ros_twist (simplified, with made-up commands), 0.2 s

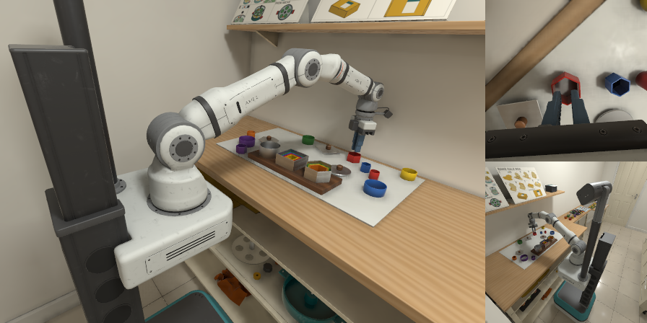R 782 -108 63, -1 0 -100, -57 -82 1, 14. Base. Camera -187 -531 433, 59 68 -43, 77 -64 4

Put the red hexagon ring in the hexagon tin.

twist: {linear: {x: 0.000, y: 0.001, z: -0.008}, angular: {x: 0.00, y: 0.00, z: 0.00}}
gripper: {position: 0.014}
cmd_vel: {linear: {x: 0.000, y: 0.000}, angular: {z: 0.00}}
